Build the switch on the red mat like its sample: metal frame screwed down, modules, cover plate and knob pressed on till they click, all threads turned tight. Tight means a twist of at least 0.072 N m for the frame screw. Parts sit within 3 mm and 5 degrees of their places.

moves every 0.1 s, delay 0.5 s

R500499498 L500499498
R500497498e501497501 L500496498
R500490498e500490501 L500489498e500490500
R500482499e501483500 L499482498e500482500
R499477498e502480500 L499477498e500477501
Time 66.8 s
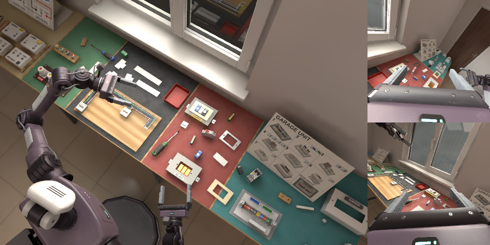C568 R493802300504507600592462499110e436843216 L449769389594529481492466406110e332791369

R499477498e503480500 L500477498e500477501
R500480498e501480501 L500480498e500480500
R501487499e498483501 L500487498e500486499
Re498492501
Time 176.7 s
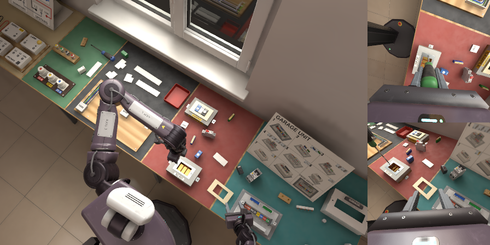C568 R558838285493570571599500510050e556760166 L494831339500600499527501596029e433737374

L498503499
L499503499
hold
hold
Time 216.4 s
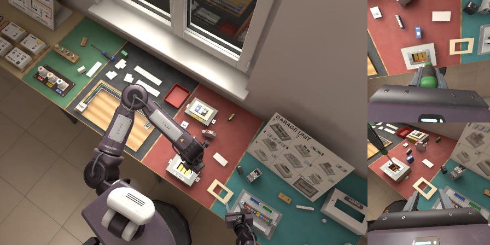C568 R558838285493570571599500510050e556760166 L512831326501600498580498440029e456733367

L498499500500479500500
L499500500500466500500e500504502
L499500500500452500500e502498499
L499499500500445500500e502495498
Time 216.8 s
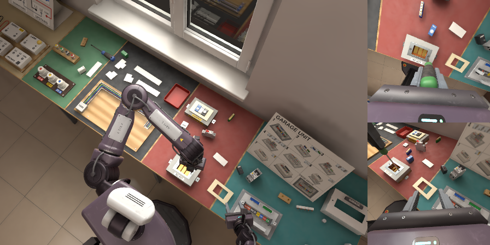C568 R558838285493570571599500510050e556760166 L512831326501600499596499474029e455734368

L498499500500444499500e501499499
L498499500500444499500e501498499
L498499500499446500500e502500499
L499499500499459500500
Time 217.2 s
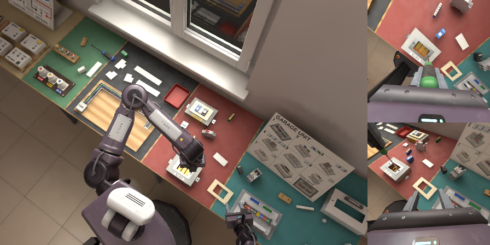C568 R558838285493570571599500510050e556760166 L512831326501600499597499522029e455736368

L499500500500474500500
L498500501500480500500e502498498
L498499500500481500500e502493497
L498499500500482500500e502494497
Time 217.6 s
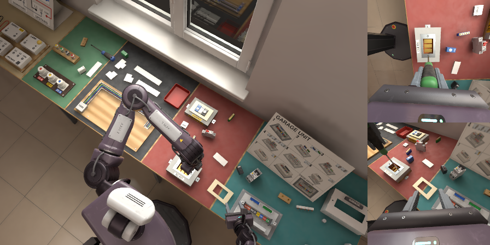C568 R558838285493570571599500510050e556760166 L511831326502600501556498583029e456735368

L499500500500483499500
L499504500500489499500
L498507500
L498505500
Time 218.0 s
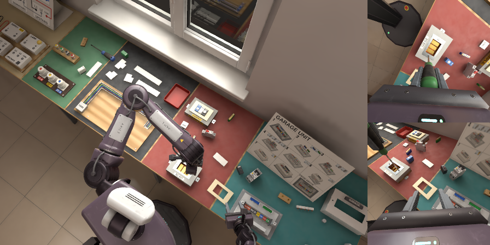C568 R558838285493571571599500510050e556760166 L512831326501600501511499599029e456735368

hold
L499501500500500500500
hold
hold
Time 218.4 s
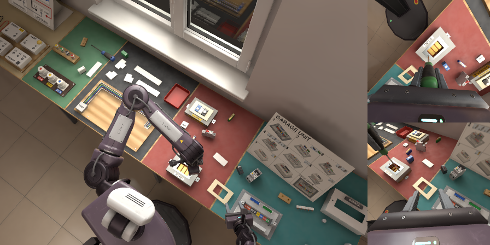C568 R558838285493570571599500510050e556760166 L512832326502600502487499599029e456735367

L498501500500524500500
L499501500500548500500e501491497
L498501500500557500500
L498501500500558499500e501489495
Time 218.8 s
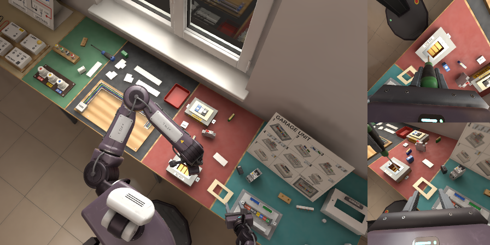C568 R558838285493570571599500510050e556760166 L512833326501600501487499599029e457735367

L498501500500557499500
L499501500501554500500
L499501499501541500500
L499501500500527500500e502494496
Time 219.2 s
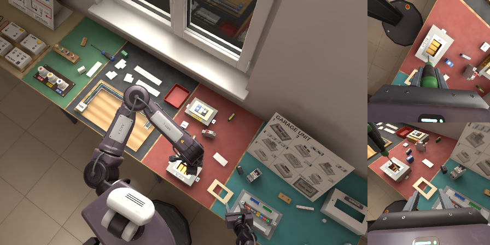C568 R558838285493570571599500510050e556760166 L512833326501600501522499598029e457733367

L499501500500521499500
L498501500500519499500
L499501500500519499500
L499501500500522500500
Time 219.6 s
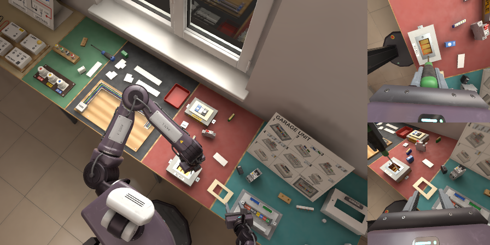C568 R558838285493570571599500510050e556760166 L512833326501600500591499541029e458728364

L499501500500535500500e504492494
L499501500500549499500
L498501500500555499500
L499501500500557499500e505488490
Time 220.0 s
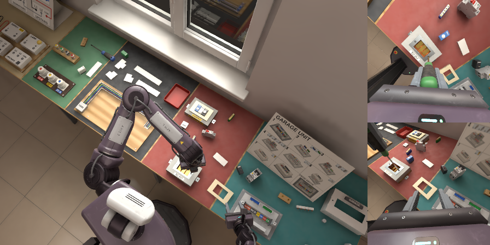C568 R558838285493570571599500510050e556760166 L511833326501600499599499514029e457726364

L499501500500558500500e505491492
L499499500500495500500e500502501
hold
hold
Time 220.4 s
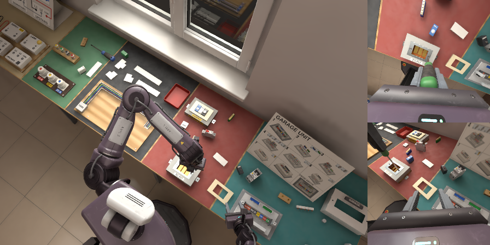C568 R558838285493570571599500510050e556760166 L512833326500600499593499463029e458723362

hold
hold
L499500500500512500500
L499501500500521500500
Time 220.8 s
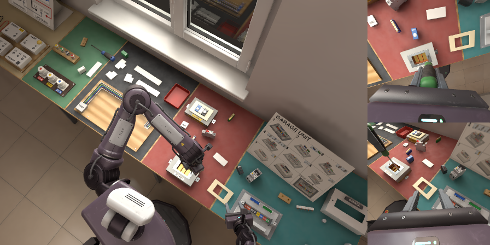C568 R558838285493570571599500510050e556760166 L512833326500600499566499424029e459720359

L498501500500515499500
L498501500500506499500
hold
hold
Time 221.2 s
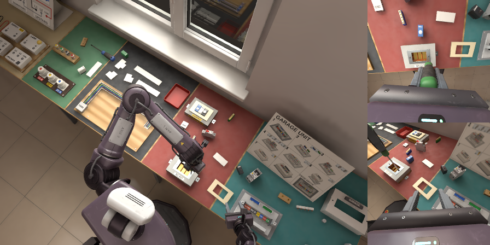C568 R558838285493570571599500510050e556760166 L511833326500600499572499431029e459721360

R498498502497505503500 L499493500500499500500
R497496505494510507500 L500484501501498499500
R494493509491516511500 L508477506503500494500
R493492511487522514503 L519476513506505488500
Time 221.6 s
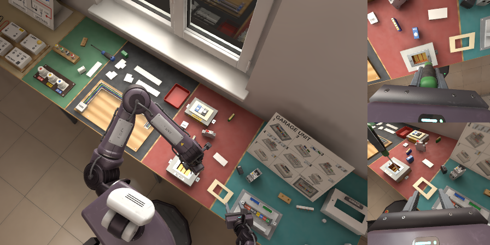C568 R558838285493570571599500510050e556760166 L511833326500600499557499418029e459720359

R492490513484526518500 L533476521509511481500e486487498
R491489514483530520500 L544477527512516475500
R490489515483531521500 L544478526513516475500e483508513
R489488516484531522500 L537481522511514478500e482523522
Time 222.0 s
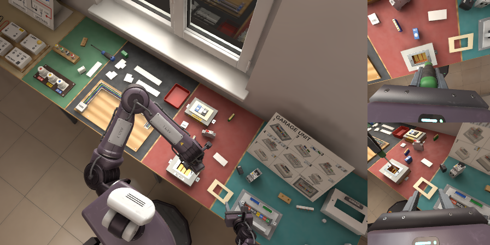C568 R557837287494574567600508499050e559761170 L512829327502600500558499419029e456717359

R487486517487532524500 L526486516508511483500e485520518
R486485518491532525500 L515490511506507489500
R487485519497532526500 L506494504503503494500
R488484520502532526500 L501497499
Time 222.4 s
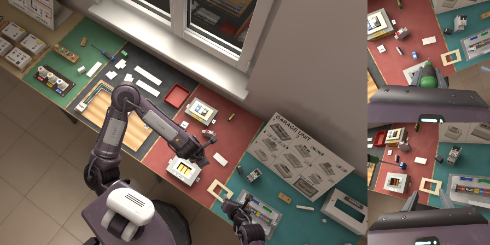C568 R554833292496587549585529456053e569765188 L529819336533594511541497409029e449715361

R489483521507532525500
R490483523512532524500e493509481
R491483524516531522500e491509476
R492482524518531521500e490510475
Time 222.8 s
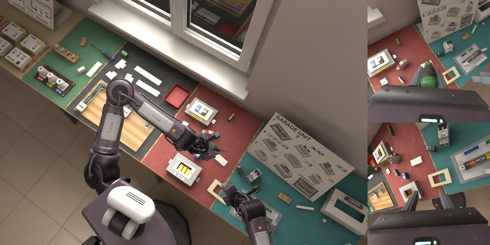C568 R550827300485591539547541422053e573765200 L539814343553583515528499404029e445720365

R493481523519531520500
R495482524520531519500 L499499500
R496487527518527517500
R497494531514522514500
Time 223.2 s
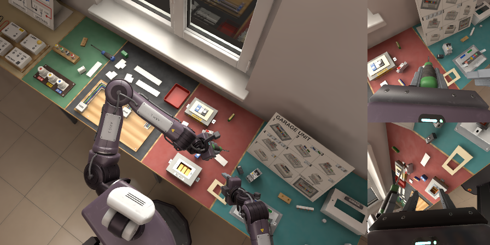C568 R545820311475575561480558421053e570770193 L540813343555582515527499404029e444720366

R498503532508513508500
R499509531503505502500
R499511530
R498511527
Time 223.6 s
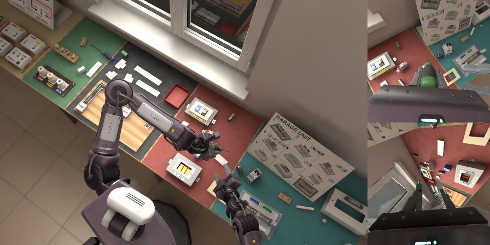C568 R543813321488552585437562454053e567774188 L539813343555582515527499404029e444720365

R499509522
R499506515501500500460
R499502507501500500460
R499500501500500500460
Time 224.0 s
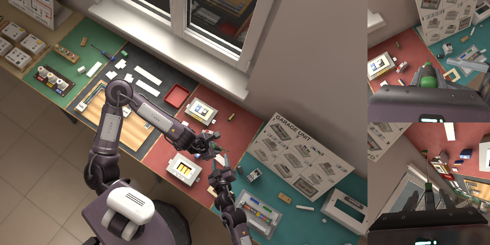C568 R542814336501539592421557477053e567787201 L540813343555582515527499404029e444720365

R499499499500500500460
R499499499500500500465
hold
hold
